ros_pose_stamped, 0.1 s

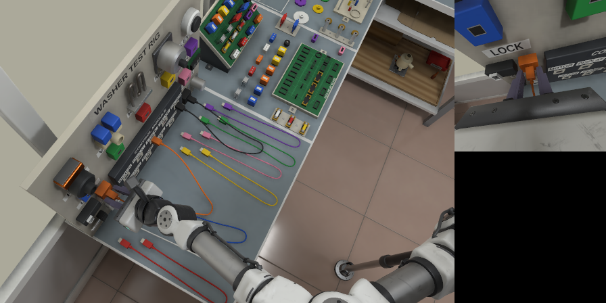R 863 418 188, 79 22 -57, 27 -96 0, 26. Camera 544 465 1095, 21 -34 -92, -72 -69 9
pose: {position: {x: 0.8627, y: 0.4181, z: 0.1883}, orientation: {x: -0.878, y: -0.120, z: -0.458, w: 0.064}}
gripper: {position: 0.0258}

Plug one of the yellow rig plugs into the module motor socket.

pose: {position: {x: 0.8608, y: 0.4175, z: 0.1894}, orientation: {x: -0.878, y: -0.120, z: -0.459, w: 0.064}}
gripper: {position: 0.0308}
